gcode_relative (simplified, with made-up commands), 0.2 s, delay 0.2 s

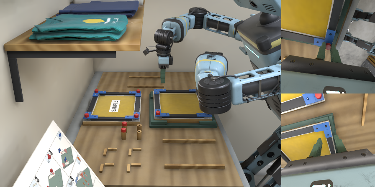R 506 -225 118, 0 0 -100, -1 -100 0, 40. L 329 46 86, 0 -1 -100, -100 1 0, 16. Base. Camera 587 1230 655, 2 -92 -39, -100 -2 -1

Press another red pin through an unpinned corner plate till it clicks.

T2 G91 G1 X0.0 Y-0.3 Z-3.2 A0.0 B0.0 C0.0 S0.4
